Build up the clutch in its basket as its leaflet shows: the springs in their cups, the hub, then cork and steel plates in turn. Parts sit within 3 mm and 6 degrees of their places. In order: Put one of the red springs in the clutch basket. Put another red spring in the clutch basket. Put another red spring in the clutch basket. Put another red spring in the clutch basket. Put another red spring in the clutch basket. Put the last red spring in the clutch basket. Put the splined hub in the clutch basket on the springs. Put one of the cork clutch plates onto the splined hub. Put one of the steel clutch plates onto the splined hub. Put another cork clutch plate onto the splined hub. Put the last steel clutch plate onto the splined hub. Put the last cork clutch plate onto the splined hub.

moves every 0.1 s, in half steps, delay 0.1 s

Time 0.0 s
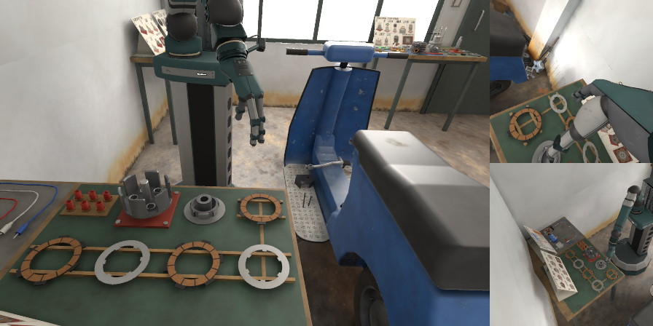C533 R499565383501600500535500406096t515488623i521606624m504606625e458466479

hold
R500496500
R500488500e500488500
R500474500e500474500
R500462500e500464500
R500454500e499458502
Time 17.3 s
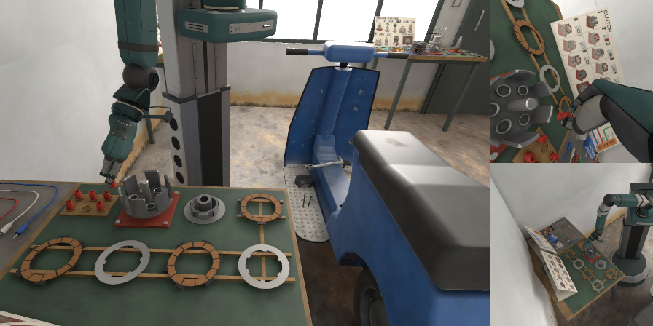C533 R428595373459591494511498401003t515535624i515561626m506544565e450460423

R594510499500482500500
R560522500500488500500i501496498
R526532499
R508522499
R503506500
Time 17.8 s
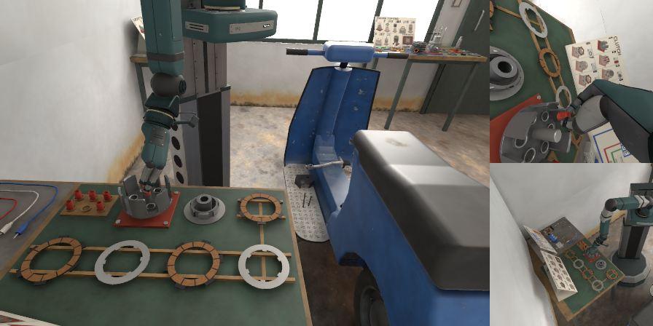C533 R442600373460591490520498402003t515535624i516561625m506544566e457464419

R503500500500500500500
hold
hold
hold
hold
R500516503
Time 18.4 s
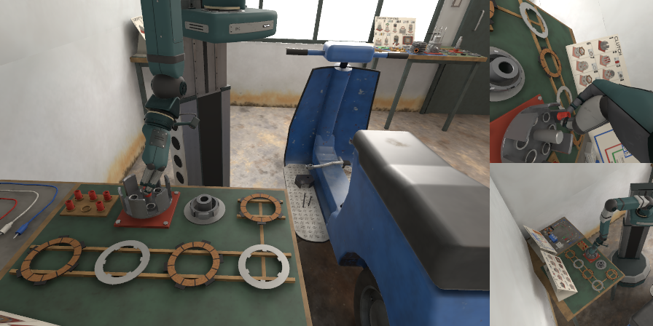C533 R442600373460591490520498402003t515535624i516561625m506544566e457464419

R500532503
R499536502
R500534503
R500528503
R500520500
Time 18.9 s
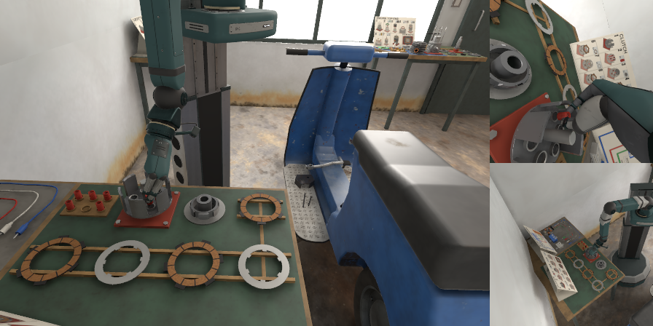C533 R442608374460591491520499402003t515535624i516561625m506544566e456472417

R500512500
hold
hold
hold
Rt500502499i500498499
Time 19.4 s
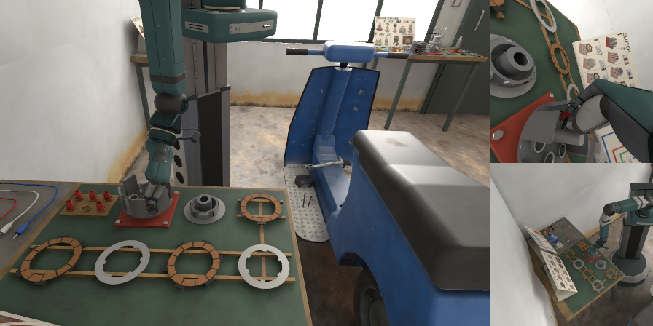C533 R442610374460591490520499402003t515535624i516561625m506544566e456474417

Rt499500500i500499500
Rt500498500i500502500
Rt500497500i500503500
hold
Rt500496500m500500501
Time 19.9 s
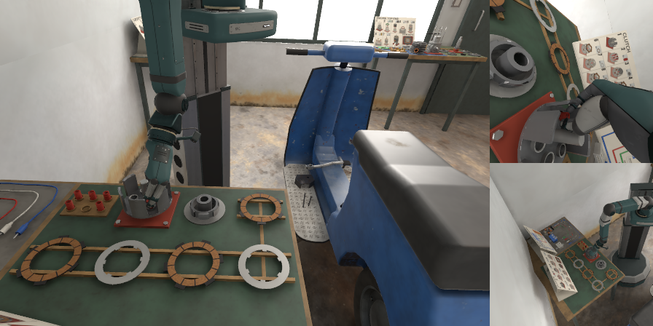C533 R442610374460591490520499402007t515532624i516564625m506544566e456474417

R500496500m500501503
R500482500m500501504
R497464500t500495500i500502500m500500502
R483446500500504500500t500494500m500500502
R462442501501510498500t499493500
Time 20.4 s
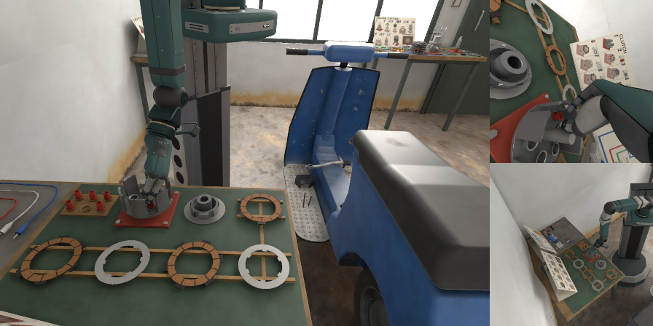C533 R442605374460591490520499402009t517531624i516564624m507545569e457470418

R429462504502518497500t496491501i499502501m500499501
R404486510502524497500t496491501m500499501
R394496510501526496500t499499500m500500502
R396504514501524496500t500502500
R414526518501520498500t501503500m500500502
